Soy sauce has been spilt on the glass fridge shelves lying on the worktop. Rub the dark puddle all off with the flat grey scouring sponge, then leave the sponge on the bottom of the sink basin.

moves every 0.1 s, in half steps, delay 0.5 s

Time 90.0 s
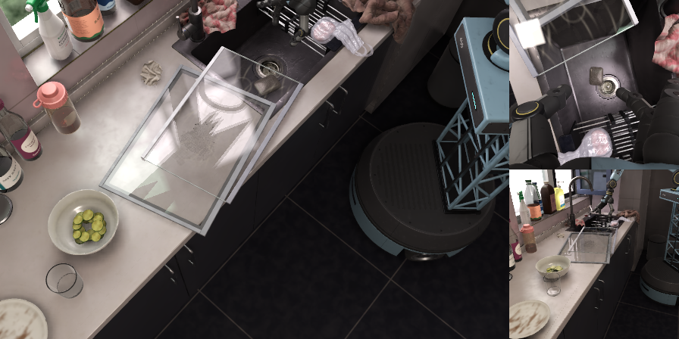C563 R534839549468593480448500585080t500447676i530622659m500551678r470625657e629686573

hold
hold
hold
hold
hold
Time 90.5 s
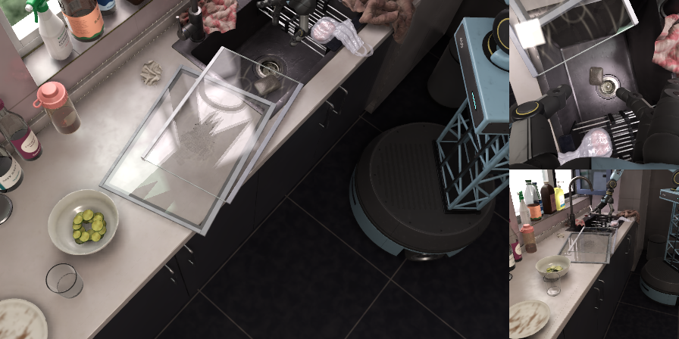C563 R534839549468593480448500585080t500447676i530622659m500551678r470625657e629686573

hold
hold
hold
hold
hold
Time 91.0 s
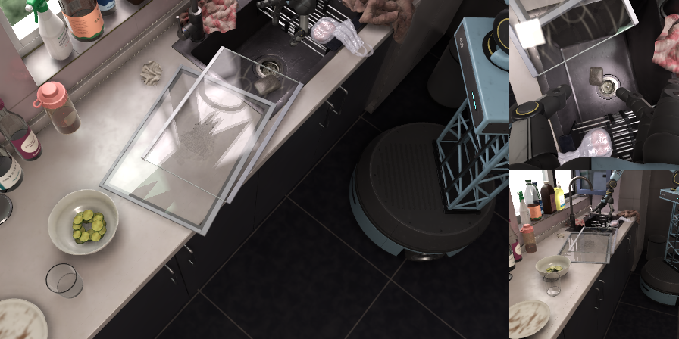C563 R534839549468593480448500585080t500447676i530622659m500551678r470625657e629686573

done
